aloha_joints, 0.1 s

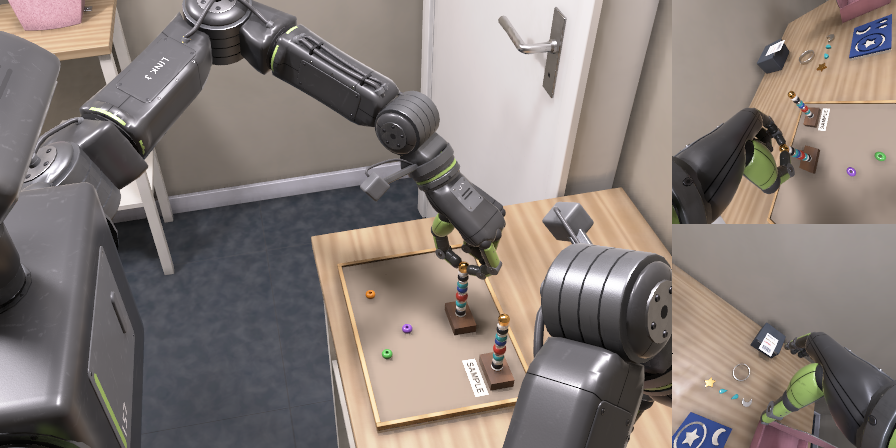R joints 92 36 -58 89 -118 98 -137, 573 -194 304, 0 0 -100, 100 0 0, 96, tips 15 -12 123, 21 106 124, 4 106 125, -13 107 122, -28 104 102. L joints 112 51 -121 101 104 -37 -4, 522 185 114, 0 -1 -100, -69 73 -1, 3, tips 17 -34 106, 18 -58 108, 7 -45 63, -10 -42 56, -22 -42 51. Torso joints 359. Base. Camera 271 -485 853, 9 73 -67, 98 -17 -5
[1.951, 0.893, -2.115, 1.756, 1.810, -0.640, -0.071, 0.03, 0.017, -0.034, 0.106, 0.018, -0.058, 0.108, 0.007, -0.045, 0.063, -0.010, -0.042, 0.056, -0.022, -0.042, 0.051, 1.613, 0.634, -1.011, 1.551, -2.055, 1.715, -2.397, 1.00, 0.015, -0.012, 0.123, 0.021, 0.106, 0.124, 0.004, 0.106, 0.125, -0.013, 0.107, 0.122, -0.028, 0.104, 0.102, 0.359, 0.000, 0.000, 0.000]

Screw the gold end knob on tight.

[1.951, 0.893, -2.116, 1.756, 1.810, -0.640, -0.072, 0.03, 0.017, -0.033, 0.106, 0.018, -0.062, 0.107, 0.007, -0.044, 0.065, -0.010, -0.041, 0.059, -0.022, -0.041, 0.052, 1.613, 0.634, -1.011, 1.551, -2.055, 1.715, -2.397, 1.00, 0.015, -0.012, 0.123, 0.021, 0.106, 0.124, 0.004, 0.106, 0.125, -0.013, 0.107, 0.122, -0.028, 0.104, 0.102, 0.359, 0.000, 0.000, 0.000]
